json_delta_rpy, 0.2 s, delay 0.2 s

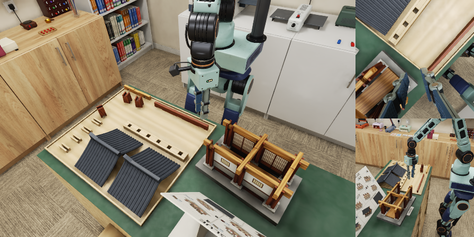R 417 145 176, 1 1 -100, -58 -81 -1, 29. Base. Camera 880 407 691, -54 -43 -72, -57 82 -6

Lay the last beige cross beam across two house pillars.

{"arm": {"position": {"x": -9.4, "y": -46.1, "z": -6.8}, "rotation": {"roll": 0.2, "pitch": -0.1, "yaw": -5.5}}}
